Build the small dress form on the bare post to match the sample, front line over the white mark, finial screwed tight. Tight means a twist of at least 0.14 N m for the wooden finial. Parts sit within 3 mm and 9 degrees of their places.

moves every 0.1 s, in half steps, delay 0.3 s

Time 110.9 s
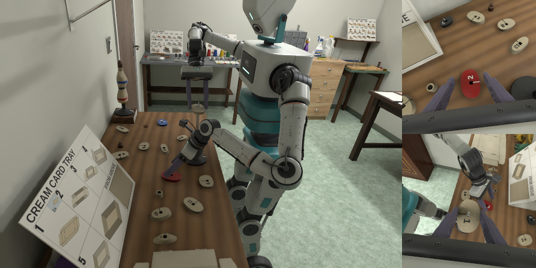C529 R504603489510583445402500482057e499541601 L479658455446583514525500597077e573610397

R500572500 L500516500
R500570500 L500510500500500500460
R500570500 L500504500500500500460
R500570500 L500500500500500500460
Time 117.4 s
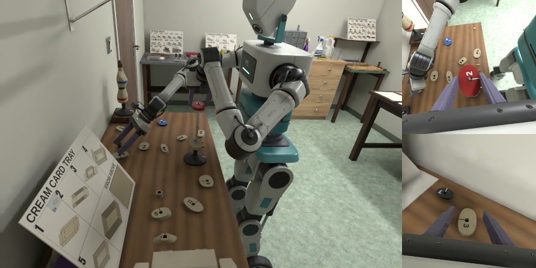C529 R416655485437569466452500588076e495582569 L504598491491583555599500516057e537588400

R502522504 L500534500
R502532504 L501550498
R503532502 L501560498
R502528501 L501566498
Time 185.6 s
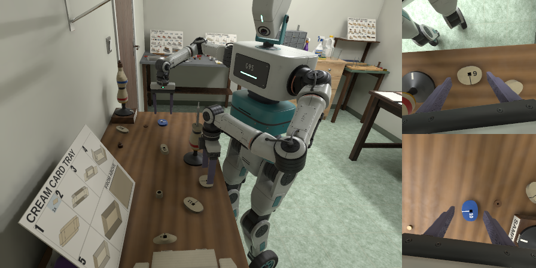C529 R455649573501600500401501490076e503563628 L518657450500600500519500402093e570592396

hold
hold
L503512499
L504524498
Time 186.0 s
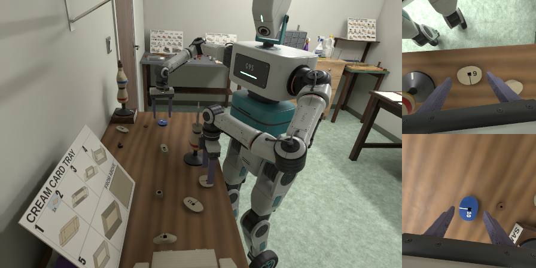C529 R453657577500600500405500470076e502563627 L518657450500600500519500402093e570592396

L504530498500498500500
L502532501
L502528501
L500520500
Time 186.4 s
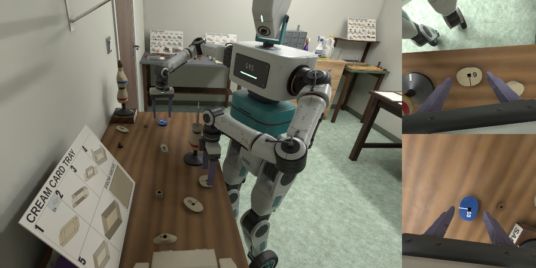C529 R453657577500600500405500470076e502563627 L518659450500600500519500402093e571593396

L500514500
L500510500
hold
hold
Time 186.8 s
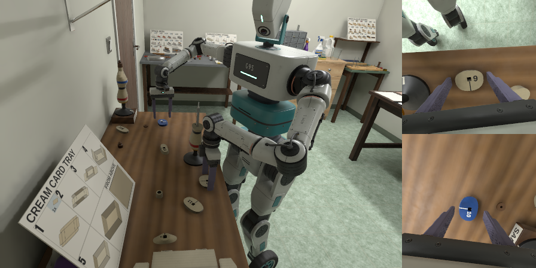C529 R453657577500600500405500470076e502563627 L519665450500600500520500402093e572595396

L500500500500500500460
L500500500500500500460
L500500500500500500460
hold
L500500500500500500460
L500500500500500500490
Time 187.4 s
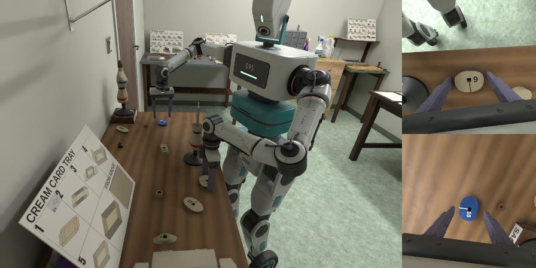C529 R453657577500600500405500470076e502563627 L519667450500600500520500402093e572596397

L500500500500500500490
L500500500500500500490
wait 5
L500472500500494500500
L501446503500484500500
L500434507500466500500
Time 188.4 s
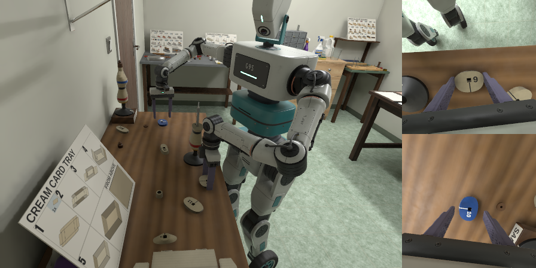C529 R453657577500600500405500470076e502563627 L519667449500600500520500402073e572596397

L504434514500452500500
L505438519500448500500
L505446526501448498500
L505454531501448498500e468472507
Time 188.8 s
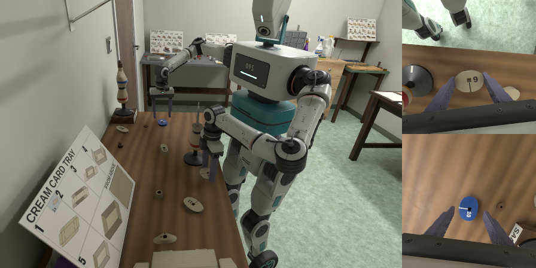C529 R453657577500600500405500470076e502563627 L519657450499600500533500406073e571593396

L505460535500450500500e464456502
L506464536500450500500e466462506
L508466537501448498500e468464507
L505466535501448498500e465452507
